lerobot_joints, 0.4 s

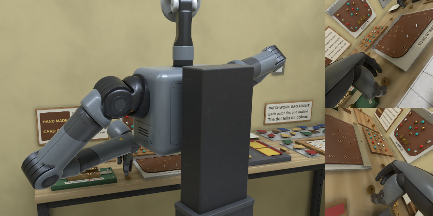R joints 77 105 -118 115 116 -10 -33, 453 -426 39, 1 0 -100, 87 50 1, 36, tips 17 20 123, 26 73 125, 6 73 125, -13 40 67. L joints 17 46 -64 133 7 -68 48, 389 23 37, 0 0 -100, -84 55 0, 36, tips 17 -20 123, 26 -73 124, 6 -73 124, -13 -40 67. Torso joints 715. Base. Camera -795 635 578, 82 -54 -21, -55 -83 0
{"right_j1.pos": 77.5, "right_j2.pos": 104.5, "right_j3.pos": -117.5, "right_j4.pos": 115.3, "right_j5.pos": 115.7, "right_j6.pos": -10.4, "right_j7.pos": -32.5, "right_grip.pos": 38, "right_thumb_x.pos": 16.7, "right_thumb_y.pos": 20.4, "right_thumb_z.pos": 123.5, "right_index_x.pos": 25.9, "right_index_y.pos": 73.0, "right_index_z.pos": 124.9, "right_middle_x.pos": 5.6, "right_middle_y.pos": 72.8, "right_middle_z.pos": 124.5, "right_ring_x.pos": -13.1, "right_ring_y.pos": 40.3, "right_ring_z.pos": 66.7, "left_j1.pos": 16.7, "left_j2.pos": 46.2, "left_j3.pos": -64.4, "left_j4.pos": 133.0, "left_j5.pos": 6.6, "left_j6.pos": -68.1, "left_j7.pos": 48.2, "left_grip.pos": 38, "left_thumb_x.pos": 16.9, "left_thumb_y.pos": -20.4, "left_thumb_z.pos": 123.4, "left_index_x.pos": 25.9, "left_index_y.pos": -73.2, "left_index_z.pos": 124.5, "left_middle_x.pos": 5.6, "left_middle_y.pos": -72.7, "left_middle_z.pos": 124.3, "left_ring_x.pos": -13.1, "left_ring_y.pos": -40.3, "left_ring_z.pos": 66.7, "t1.pos": 715.2, "forward.pos": 0.0, "left.pos": 0.0, "turn_left.pos": 0.0}

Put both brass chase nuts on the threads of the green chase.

{"right_j1.pos": 77.5, "right_j2.pos": 103.2, "right_j3.pos": -120.2, "right_j4.pos": 116.1, "right_j5.pos": 110.1, "right_j6.pos": -7.2, "right_j7.pos": -27.4, "right_grip.pos": 26, "right_thumb_x.pos": 17.3, "right_thumb_y.pos": 28.1, "right_thumb_z.pos": 123.0, "right_index_x.pos": 25.6, "right_index_y.pos": 66.5, "right_index_z.pos": 124.4, "right_middle_x.pos": 5.6, "right_middle_y.pos": 68.1, "right_middle_z.pos": 124.0, "right_ring_x.pos": -13.1, "right_ring_y.pos": 40.3, "right_ring_z.pos": 66.1, "left_j1.pos": 16.2, "left_j2.pos": 45.1, "left_j3.pos": -65.4, "left_j4.pos": 131.0, "left_j5.pos": 5.1, "left_j6.pos": -66.9, "left_j7.pos": 48.4, "left_grip.pos": 28, "left_thumb_x.pos": 17.0, "left_thumb_y.pos": -26.0, "left_thumb_z.pos": 123.4, "left_index_x.pos": 25.7, "left_index_y.pos": -69.0, "left_index_z.pos": 124.5, "left_middle_x.pos": 5.6, "left_middle_y.pos": -68.9, "left_middle_z.pos": 124.3, "left_ring_x.pos": -13.1, "left_ring_y.pos": -40.3, "left_ring_z.pos": 66.2, "t1.pos": 715.2, "forward.pos": 0.1, "left.pos": 0.0, "turn_left.pos": 0.0}
